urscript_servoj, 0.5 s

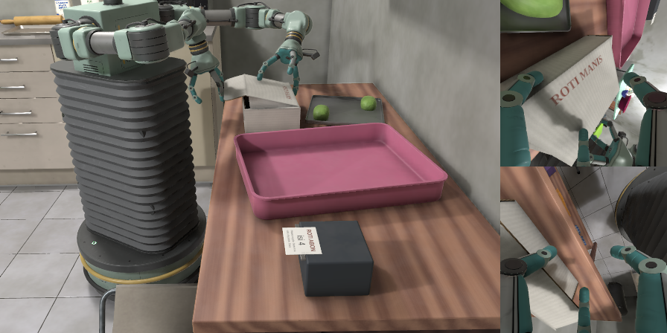R joints 96 12 -89 122 -131 104 105, 388 40 876, 21 14 -97, -88 45 -13, 90, tips 0 -53 147, 46 26 146, -45 28 147. L joints 87 50 -85 84 -72 73 -44, 572 168 917, 9 -76 -64, 64 -45 62, 132, tips 0 74 147, 66 -36 146, -63 -37 147. Torso joints 247. Base. Camera 1203 -1128 1347, -45 76 -46, 87 50 -2
servoj([1.6706, 0.2141, -1.5531, 2.1362, -2.2845, 1.8080, 1.8294]) # right
rq_move(93) # right
set_thumb([0.000, -0.053, 0.147]) # right
set_index([0.046, 0.026, 0.146]) # right
set_middle([-0.045, 0.028, 0.147]) # right
servoj([1.5152, 0.8658, -1.4770, 1.4591, -1.2520, 1.2747, -0.7627]) # left
rq_move(19) # left
set_thumb([0.000, 0.074, 0.147]) # left
set_index([0.066, -0.036, 0.146]) # left
set_middle([-0.063, -0.037, 0.147]) # left
set_torso([0.247])
set_base([0.000, 0.000, 0.0000])

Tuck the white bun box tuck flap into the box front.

servoj([1.7011, 0.1681, -1.5397, 1.9661, -2.2233, 1.7965, 1.7119]) # right
rq_move(91) # right
set_thumb([0.000, -0.054, 0.147]) # right
set_index([0.046, 0.027, 0.146]) # right
set_middle([-0.048, 0.026, 0.147]) # right
servoj([1.4858, 0.7836, -1.4631, 1.1877, -1.1224, 1.5223, -0.9074]) # left
rq_move(22) # left
set_index([0.062, -0.037, 0.148]) # left
set_base([0.000, 0.000, 0.0003])
